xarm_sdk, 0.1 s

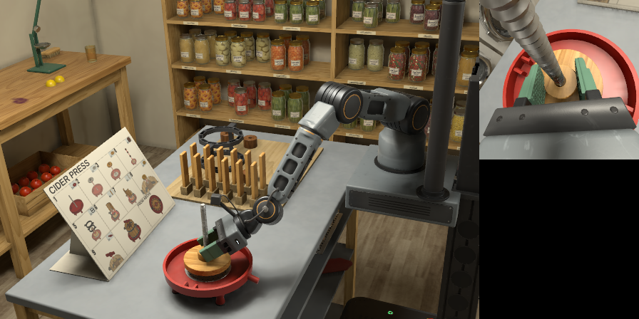R 438 586 110, 73 49 -47, 56 -83 -1, 44. Base. Camera -196 1665 971, 39 -81 -44, -91 -41 -5
arm.set_servo_cartesian([437.7, 586.0, 109.6, -179.1, -62.2, 32.9])
arm.set_gripper_position(400)
base.move(0.0, 0.0, 0.0)

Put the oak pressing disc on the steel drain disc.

arm.set_servo_cartesian([439.3, 587.8, 105.3, -178.7, -62.6, 32.5])
arm.set_gripper_position(353)
